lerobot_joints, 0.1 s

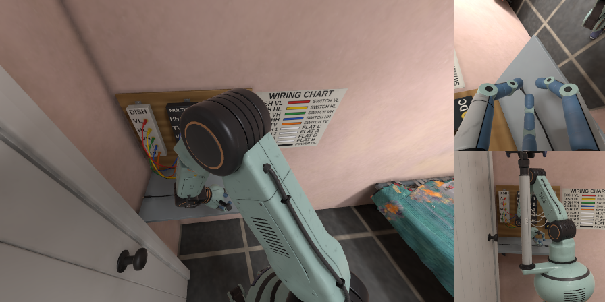R joints -27 30 123 124 -54 166, 365 19 915, 8 -66 -74, 6 75 -66, 26, tips 0 -21 147, 18 10 147, -18 10 147. Torso joints 288. Base. Head -25 43. Camera 47 176 1544, 66 -31 -69, -42 -91 0
{"j1.pos": -26.8, "j2.pos": 30.2, "j3.pos": 122.8, "j4.pos": 124.4, "j5.pos": -54.2, "j6.pos": 165.6, "grip.pos": 18, "thumb_x.pos": 0.0, "thumb_y.pos": -20.7, "thumb_z.pos": 147.0, "index_x.pos": 18.2, "index_y.pos": 10.2, "index_z.pos": 147.0, "middle_x.pos": -18.1, "middle_y.pos": 10.5, "middle_z.pos": 146.9, "t1.pos": 287.9, "forward.pos": 0.0, "left.pos": 0.0, "turn_left.pos": 0.0, "pan.pos": -24.9, "tilt.pos": 43.5}

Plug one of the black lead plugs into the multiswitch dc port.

{"j1.pos": -21.2, "j2.pos": 37.9, "j3.pos": 112.4, "j4.pos": 129.4, "j5.pos": -58.9, "j6.pos": 160.4, "grip.pos": 18, "thumb_x.pos": 0.0, "thumb_y.pos": -20.0, "thumb_z.pos": 146.9, "index_x.pos": 17.9, "index_y.pos": 9.9, "index_z.pos": 147.0, "middle_x.pos": -17.6, "middle_y.pos": 10.1, "middle_z.pos": 146.8, "t1.pos": 287.9, "forward.pos": 0.0, "left.pos": 0.0, "turn_left.pos": 0.0, "pan.pos": -24.8, "tilt.pos": 43.5}
